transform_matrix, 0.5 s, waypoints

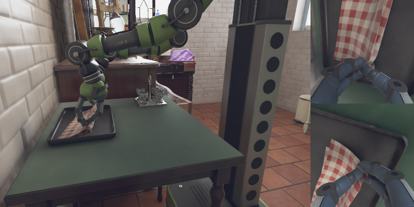R 594 -117 54, 3 7 -100, -93 -35 -6, 0, tips 0 -6 146, 12 4 147, -12 4 148. L 626 99 54, 32 0 -95, -95 0 -32, 0, tips 0 5 146, 12 -4 147, -12 -5 147. Base. Camera 567 803 320, -25 -92 -29, -96 26 0
right matrix: 0.353 -0.935 0.034 0.594 -0.934 -0.350 0.070 -0.117 -0.054 -0.057 -0.997 0.054; gripper: 0.000; thumb: 0.000 -0.006 0.146; index: 0.012 0.004 0.147; middle: -0.012 0.004 0.148
left matrix: 0.000 -0.948 0.320 0.626 -1.000 -0.001 -0.002 0.099 0.002 -0.320 -0.948 0.054; gripper: 0.000; thumb: 0.000 0.005 0.146; index: 0.012 -0.004 0.147; middle: -0.012 -0.005 0.147
base: 0.000 0.000 0.000

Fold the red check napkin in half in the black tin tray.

right matrix: 0.352 -0.936 0.026 0.597 -0.935 -0.350 0.066 -0.120 -0.052 -0.048 -0.998 0.071; thumb: 0.000 0.028 0.123; index: 0.012 -0.020 0.132; middle: -0.012 -0.026 0.129
left matrix: 0.001 -0.948 0.320 0.625 -1.000 -0.001 -0.002 0.099 0.002 -0.320 -0.948 0.071; gripper: 0.001; thumb: 0.000 -0.029 0.121; index: 0.012 0.025 0.130; middle: -0.012 0.021 0.131
